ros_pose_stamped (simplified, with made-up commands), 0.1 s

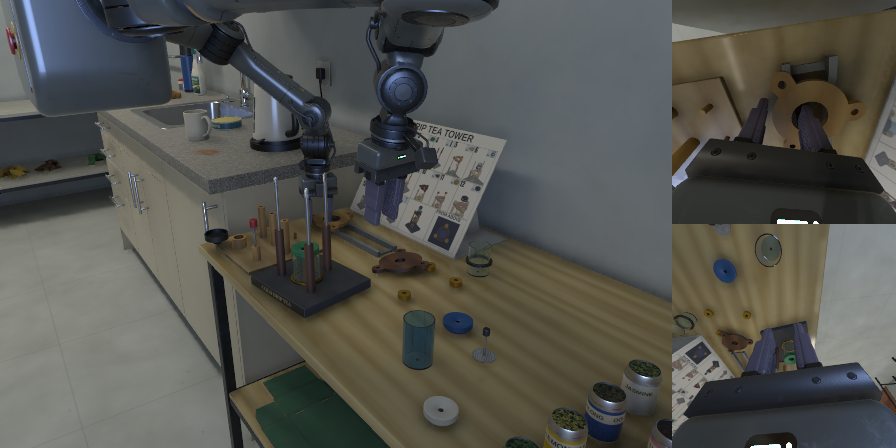R 351 -273 1008, -1 17 -99, -100 -8 0, 28. L 538 243 788, 0 0 -100, 95 -30 0, 44. Base. Camera -133 -895 1312, 50 78 -38, 84 -55 -2
right_pose: {position: {x: 0.3507, y: -0.2728, z: 1.0081}, orientation: {x: -0.733, y: 0.675, z: 0.062, w: 0.059}}
right_gripper: {position: 0.0280}
left_pose: {position: {x: 0.5379, y: 0.2432, z: 0.7878}, orientation: {x: -0.805, y: -0.593, z: -0.001, w: 0.001}}
left_gripper: {position: 0.0439}
base: {forward: 0.0000, left: 0.0000, turn_left: 0.000}

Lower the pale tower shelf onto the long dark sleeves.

right_pose: {position: {x: 0.3507, y: -0.2727, z: 1.0082}, orientation: {x: -0.733, y: 0.675, z: 0.063, w: 0.059}}
left_pose: {position: {x: 0.5379, y: 0.2433, z: 0.7881}, orientation: {x: -0.805, y: -0.593, z: -0.001, w: 0.001}}
left_gripper: {position: 0.0219}
base: {forward: -0.0001, left: -0.0002, turn_left: 0.000}
